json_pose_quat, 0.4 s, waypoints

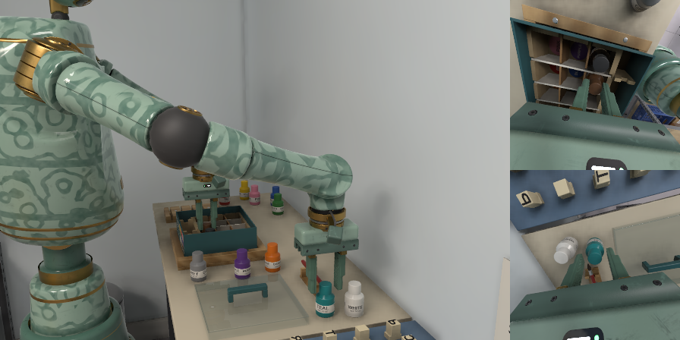R 517 -404 863, 0 0 -100, -100 0 0, 42. L 348 -42 875, -1 1 -100, -100 0 1, 22. Base. Camera 181 -1192 1299, 24 94 -24, 97 -25 -2
{"right": {"position": [0.517, -0.404, 0.863], "rotation": [0.001, 0.706, -0.708, -0.001], "gripper": 0.042}, "left": {"position": [0.348, -0.042, 0.875], "rotation": [0.003, 0.707, -0.707, -0.006], "gripper": 0.022}, "base": [0.000, 0.000, 0.000]}

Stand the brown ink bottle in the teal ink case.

{"right": {"gripper": 0.019}, "left": {"position": [0.348, -0.042, 0.874], "gripper": 0.037}}
